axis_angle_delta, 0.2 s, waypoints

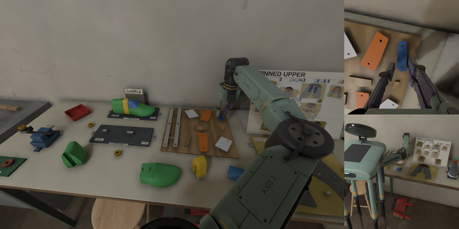R 781 -294 51, 0 0 -100, 4 -100 0, 33. Base. Camera 241 -4 490, 77 -3 -63, -4 -100 0

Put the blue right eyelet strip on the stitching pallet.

position: 0.0 0.0 -0.1; gripper: 4.3
base: 0.0 0.0 0.0
